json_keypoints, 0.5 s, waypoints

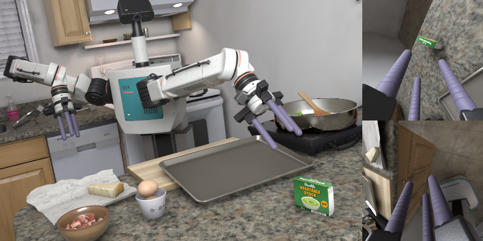R 505 -125 122, 32 30 -90, 28 -94 -22, 40. L 751 662 156, 44 56 -70, 9 -81 -59, 68. Camera 1677 731 424, -92 -33 -21, -31 94 -13
{"right": {"points": [466.7, -161.2, 229.1, 497.1, -96.7, 128.1, 513.5, -152.5, 115.0]}, "left": {"points": [698.0, 595.1, 240.7, 754.8, 626.8, 130.6, 747.0, 697.7, 182.2]}}

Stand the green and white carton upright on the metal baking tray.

{"right": {"points": [466.6, -161.0, 229.5, 496.9, -96.7, 128.4, 513.3, -152.5, 115.3]}, "left": {"points": [776.3, 611.7, 193.7, 825.0, 643.8, 80.0, 819.6, 714.8, 131.8]}}
